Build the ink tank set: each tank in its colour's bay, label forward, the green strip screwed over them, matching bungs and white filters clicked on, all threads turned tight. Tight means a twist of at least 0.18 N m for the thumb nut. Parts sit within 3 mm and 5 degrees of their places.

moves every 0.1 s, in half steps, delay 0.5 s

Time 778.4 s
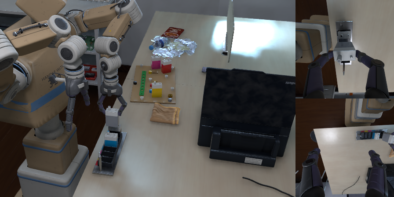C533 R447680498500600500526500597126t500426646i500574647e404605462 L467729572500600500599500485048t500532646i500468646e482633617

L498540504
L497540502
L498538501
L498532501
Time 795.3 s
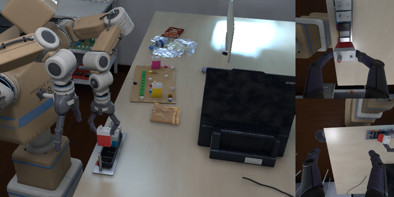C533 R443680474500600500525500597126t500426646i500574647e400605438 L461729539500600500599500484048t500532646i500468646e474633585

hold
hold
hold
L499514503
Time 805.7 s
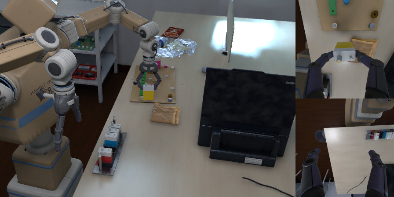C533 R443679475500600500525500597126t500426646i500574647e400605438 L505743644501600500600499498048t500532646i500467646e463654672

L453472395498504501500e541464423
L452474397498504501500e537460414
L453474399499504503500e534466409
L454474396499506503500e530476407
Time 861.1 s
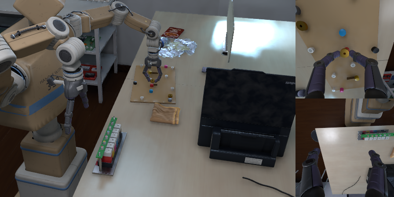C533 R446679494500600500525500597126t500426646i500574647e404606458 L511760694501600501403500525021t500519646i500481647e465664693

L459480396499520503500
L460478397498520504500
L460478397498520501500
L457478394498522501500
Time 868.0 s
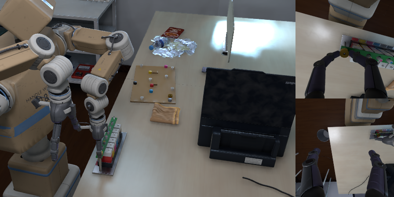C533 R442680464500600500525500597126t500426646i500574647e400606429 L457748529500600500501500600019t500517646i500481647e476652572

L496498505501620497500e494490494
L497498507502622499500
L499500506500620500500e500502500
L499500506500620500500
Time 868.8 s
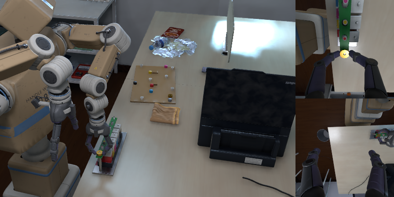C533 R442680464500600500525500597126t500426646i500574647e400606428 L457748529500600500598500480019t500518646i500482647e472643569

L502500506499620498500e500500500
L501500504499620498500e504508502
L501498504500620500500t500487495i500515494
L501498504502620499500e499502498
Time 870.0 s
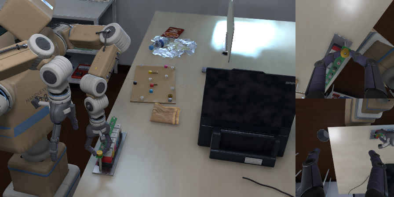C533 R442680464500600500525500597126t500426646i500574647e400606429 L457748529500600500404500472019t500519646i500483647e472643569

hold
hold
Lt500491497i500512496
L499498503500496500500t500497499i500504499
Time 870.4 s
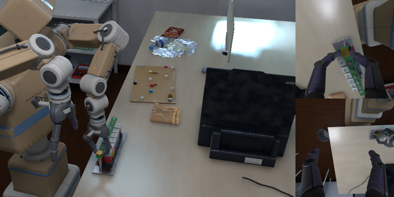C533 R442680464500600500525500597126t500426646i500574647e400606428 L457748529500600500414500551019t500519646i500483647e470640568

L499498503500494500500t500501500i500499500
L501498504500486500500t500503500i500497500
L498494504500448500500t500505500i500495500
L497490502500408500500
L498490501500386500500t500502500
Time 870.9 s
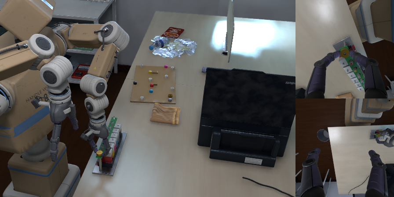C533 R442680464500600500525500597126t500426646i500574647e400606428 L457748529500600500417500556019t500519646i500483647e471641568

L498494501500380500500
L498496501500380500500
L498498501500382500500
L499498503500382500500
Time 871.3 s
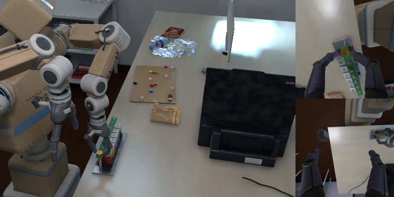C533 R442680464500600500525500597126t500426646i500574647e400606428 L457747530500600500405500532027t500523646i500479647e471642569

L498498504501380497500
L497496502502382499500
L498496501500380500500
L499498503500380500500e501508502
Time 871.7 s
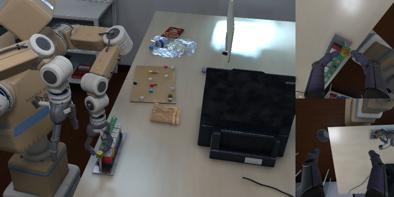C533 R442680464500600500525500597126t500426646i500574647e400606428 L457747529499600500414499449031t500524646i500477647e474646571

L499498503500378500500
L498496501500382500500e500500500
L498498504500380500500e496496498
L497498502500382500500
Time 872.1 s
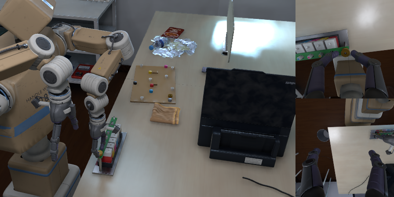C533 R442680464500600500525500597126t500426646i500574647e400606428 L457746529500600500483500401031t500524646i500477647e476652572

L498496501500382500500e500498500
L499496503500384500500
L499496503500382500500e496496498
L499498503500382500500
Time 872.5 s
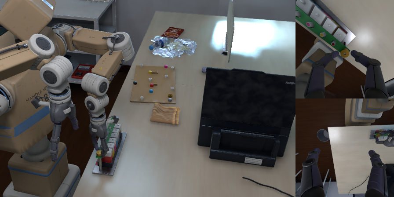C533 R442680464500600500525500597126t500426646i500574647e400606428 L457746529500600500566500425031t500524646i500477647e476653573

L497498502500384500500e499494498
L497498502500382500500
L498496501500380500500e499494498
L499498503500378500500e500498500
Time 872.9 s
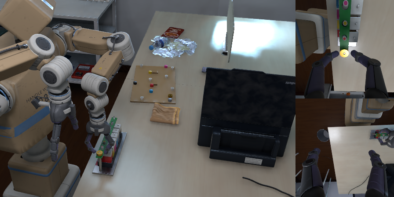C533 R442680464500600500525500597126t500426646i500574647e400606428 L457746529500600500600500502031t500524646i500477647e476653573

L499496503500382500500e501500502
L498498504500382500500e501500502
L499498503500382500500
L498502501500382500500
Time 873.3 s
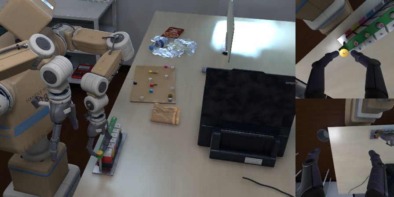C533 R442680464500600500525500597126t500426646i500574647e400606428 L457746529500600500563500578031t500524646i500477647e476653573

L498504501499388498500e506524501
L498504504499428498500
hold
hold
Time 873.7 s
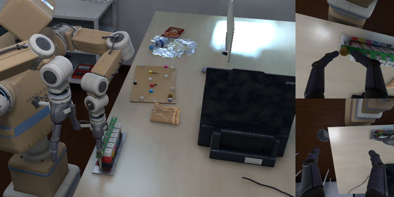C533 R442680464500600500525500597126t500426646i500574647e400606428 L457746529500600500481500598031t500524646i500477647e476652573

L498498501500500500500
hold
hold
hold
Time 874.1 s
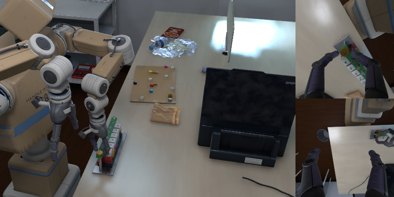C533 R442680464500600500524500597126t500426646i500574647e400606428 L457747530500600500426500567031t500524646i500477647e477656573

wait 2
L498496501500502500500t500495500i500506500
hold
L497498502500504500500t500495500i500506500
hold
L498498504498504501500t500496498i500507497
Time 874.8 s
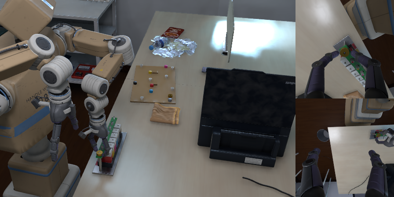C533 R442680464500600500525500597126t500426646i500574647e400606428 L457747529500600500426500567031t500524646i500477647e477657573

L499498503498512501500t500493497i500512495
L499498503500550500500t500491496i500516493
L497498502499592498500i500516494
L497498502499614498500t500491497e493476493
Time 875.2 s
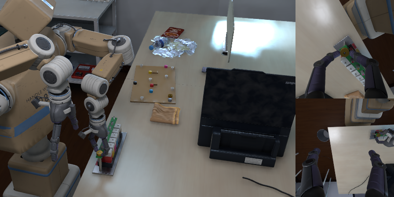C533 R442680464500600500525500597126t500426646i500574647e400606428 L457747529500600500427500569023t500520646i500481647e477657573

L497498502500620500500t500491497i500517494
L496498505500618500500t500489497i500519493
L496498505500620500500t500489496i500520492
L496498505502618499500e488470489
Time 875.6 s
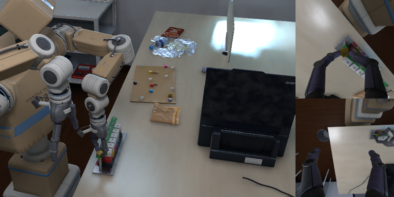C533 R442680464500600500525500597126t500426646i500574647e400606428 L457747529500600500446500584020t500518645i500482646e477656573

L496498505502618499500
L497496507500618500500
L497498507501618502500
L499498506502618499500e488476489
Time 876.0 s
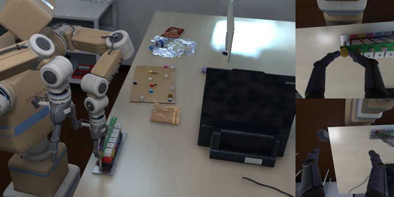C533 R442680464500600500525500597126t500426646i500574647e400606428 L457747529500600499530501595019t500518645i500482647e476651572

L499498503502620499500e491486489
L499498503500618500500
L501498504500618500500e501502502
L501498504499618498500
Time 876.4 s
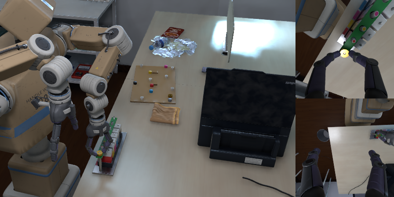C533 R442680464500600500525500597126t500426646i500574647e400606429 L457747529500600499592500539019t500518645i500482646e474646571

L499498503500620500500e500502500
L499498503500622500500
L499498503500618500500e504506502
L498498504499618498500
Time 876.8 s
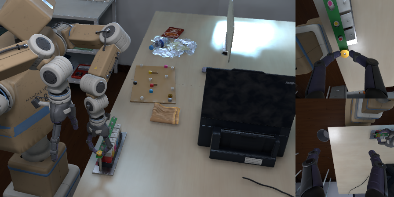C533 R442680464500600500525500597126t500426646i500574647e400606428 L457747529500600500589500454019t500518646i500483646e472642569

L498498504499620498500e505506504
L498498504500620500500
L499498503500618500500e500502500
L499498503500620500500e500500500
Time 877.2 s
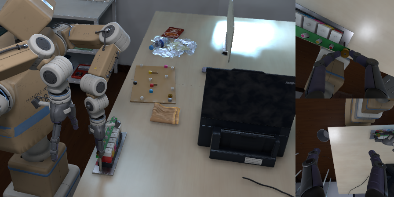C533 R442680464500600500525500597126t500426646i500574647e400606428 L457747529500600500522500402019t500519646i500483646e471642569

L498498504500620500500e500502500
L498498504500618500500
L498498504500620500500
L498498504500620500500e494490494
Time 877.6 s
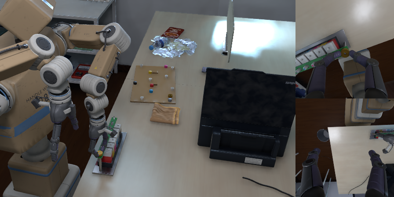C533 R442680464500600500525500597126t500426646i500574647e400606428 L457748529500600500440500420019t500519646i500483646e472642569

L498498504500610500500e499498498
L499498506500572500500
hold
hold
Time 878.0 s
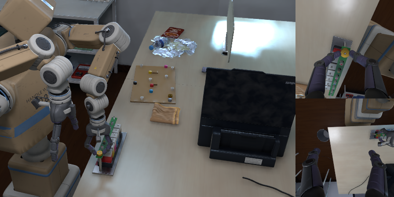C533 R442680464500600500525500597126t500426646i500574647e400606428 L457748529500600500400500495019t500519646i500483646e471642569

L498498504500500500500
hold
Lt500490497i500514495
L499498506500498500500t500497499i500505499
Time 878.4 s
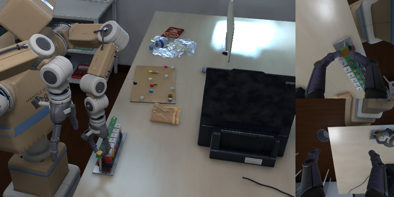C533 R442680464500600500525500597126t500426646i500574647e400606428 L457748529500600500417500556019t500519646i500483646e470640568

L499496506500496500500t500501500i500499500
L498496504500494500500t500504500i500497500
L499498503500488500500t500504500i500497499
L499494503500450500500
L499488503499406498500t500501500
L498490501499384498500i500498500
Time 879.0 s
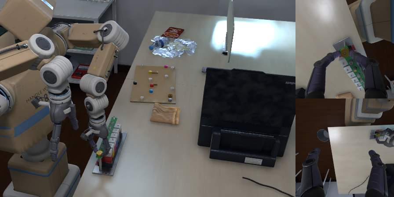C533 R442680464500600500525500597126t500426646i500574647e400606428 L457748529500600500417500556020t500519646i500482647e470640568

L497496502500384500500t500501500
L498498501500382500500
L499498503500378500500
L499498503500382500500
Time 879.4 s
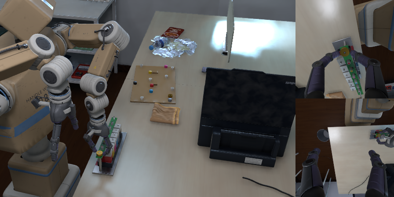C533 R442680464500600500525500597126t500426646i500574647e400606428 L457747529500600500405500532027t500523646i500479646e471641568

L498498501500384500500
L497498502500380500500
L497498502500380500500
L498498501499382498500
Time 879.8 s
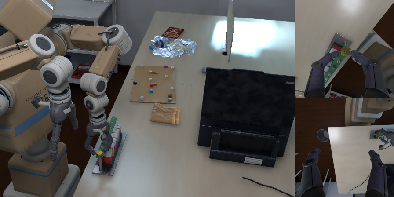C533 R442680464500600500525500597126t500426646i500574647e400606428 L457746529500600500414500448030t500524646i500477646e474645571

L498498501500380500500e500502500
L499498503500380500500
L498496504500382500500e500492500
L498498504500380500500
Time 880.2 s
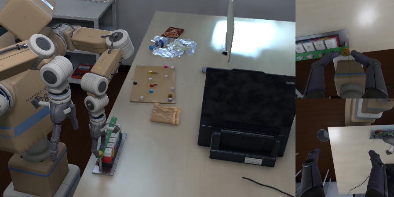C533 R442680464500600500525500597126t500426646i500574647e400606428 L457746529499600500484500401030t500524646i500477646e476651573

L498498501500382500500e499498498
L498498501500384500500e499498498
L498496501500380500500e500502500
L498498504500380500500e500498500
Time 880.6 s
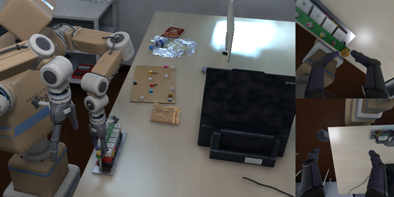C533 R442680464500600500525500597126t500426646i500574647e400606428 L457746529500600500565500424030t500524646i500477646e476653573

L499498503500382500500
L498498501500380500500e499500498
L498498501500380500500
L499496503500382500500e501496502
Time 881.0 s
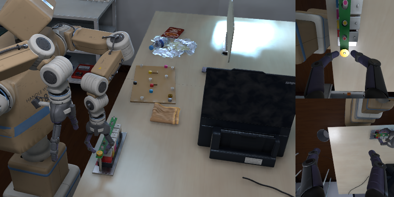C533 R442680464500600500525500597126t500426646i500574647e400606428 L457746529500600500600500501030t500524646i500477646e476653573

L499498503498380501500e498496501
L498498504500382500500e500496500
L498498504500380500500e500500500
L499502503500380500500
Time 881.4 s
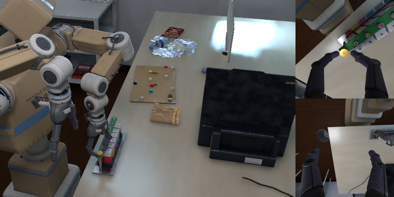C533 R442680464500600500525500597126t500426646i500574647e400606428 L457746529500600500564500577030t500524646i500477646e476653573

L498506501500388500500
L498506501500430500500
L498500504499474498500
hold
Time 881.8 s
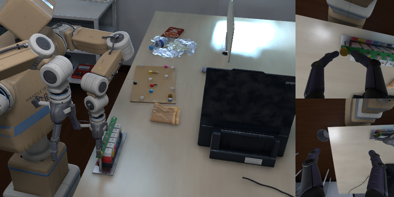C533 R442680464500600500524500597126t500426646i500574647e400606428 L457746529500600500483500599030t500524646i500477646e476652573

hold
L498498501
hold
hold
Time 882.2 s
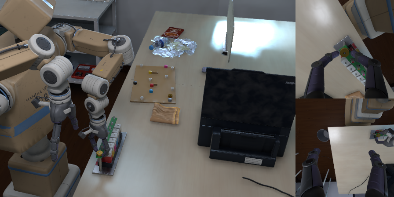C533 R442680464500600500525500597126t500426646i500574647e400606428 L457748529500600500427500568030t500524646i500477646e477656573

hold
Lt500496500i500504500
L498498501500502500500
L498498501500504500500t500496500
L498496501500504500500t500496500i500504500
L499496503500504500500t500498500i500499500
L499498503500510500500t500496498i500506498
L499498503500550500500t500491496i500513495e502486499
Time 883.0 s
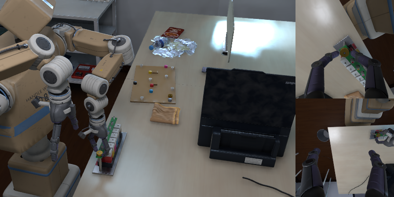C533 R442680464500600500525500597126t500426646i500574647e400606428 L457748529500600500427500568029t500523646i500478646e477657573

L498498501500592500500t500488495i500519493
L498498501500612500500t500490497i500515495
L497496502500616500500t500490496i500516494e494474494
L498496504500620500500t500489496i500517494
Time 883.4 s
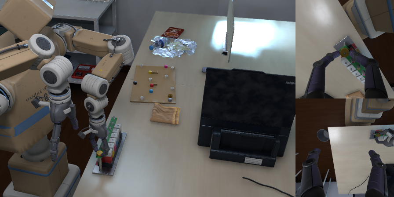C533 R442680464500600500525500597126t500426646i500574647e400606428 L457747529500600500429500570023t500520646i500480646e477656573

L498498504500618500500
L498498504500620500500e490472492
L496496505500618500500
L496496505500618500500
